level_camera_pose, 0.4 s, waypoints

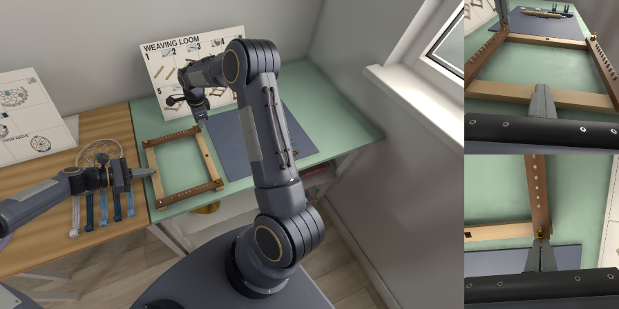R -127 650 585, 0 100 0, -37 0 93, 2. L -291 672 380, 83 41 38, 42 0 -91, 0. Base. Head -35 56. Camera 703, 0 83 56, 100 0 0
R468663396500600500463500593002 L427668345583541538542500409000 B500500500 E500500

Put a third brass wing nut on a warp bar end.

R468664396500600500463500593026 L426672345581545538542500409000
